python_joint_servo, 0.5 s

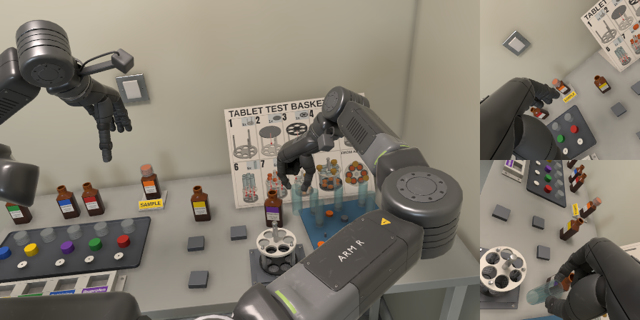R joints 105 57 -99 68 128 -75 -62, 533 -353 201, 1 0 -100, 35 94 0, 11, tips 15 28 125, 15 64 126, 6 44 69, -10 41 61, -21 40 55. L joints 112 11 -64 92 74 -112 74, 437 -12 407, 0 0 -100, -100 0 0, 96, tips 15 12 123, 21 -106 124, 4 -106 125, -13 -107 122, -28 -104 102. Torso joints 304. Base. Camera -198 -300 721, 85 8 -51, 2 -99 -11
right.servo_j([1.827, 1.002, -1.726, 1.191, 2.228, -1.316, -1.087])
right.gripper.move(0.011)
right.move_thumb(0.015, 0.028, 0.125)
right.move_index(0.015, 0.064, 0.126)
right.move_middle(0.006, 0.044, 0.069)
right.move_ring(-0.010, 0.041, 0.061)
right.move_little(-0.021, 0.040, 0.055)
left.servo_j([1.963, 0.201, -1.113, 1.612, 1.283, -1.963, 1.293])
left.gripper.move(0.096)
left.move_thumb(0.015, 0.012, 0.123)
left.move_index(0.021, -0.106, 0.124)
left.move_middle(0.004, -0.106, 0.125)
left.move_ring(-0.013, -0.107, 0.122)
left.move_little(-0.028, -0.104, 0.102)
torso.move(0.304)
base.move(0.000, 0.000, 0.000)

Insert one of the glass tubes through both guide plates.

right.servo_j([1.791, 0.998, -1.730, 1.314, 2.262, -1.330, -1.205])
right.gripper.move(0.000)
right.move_thumb(0.016, 0.033, 0.123)
right.move_index(0.015, 0.059, 0.125)
right.move_little(-0.020, 0.040, 0.056)
left.servo_j([1.962, 0.200, -1.114, 1.611, 1.283, -1.962, 1.293])
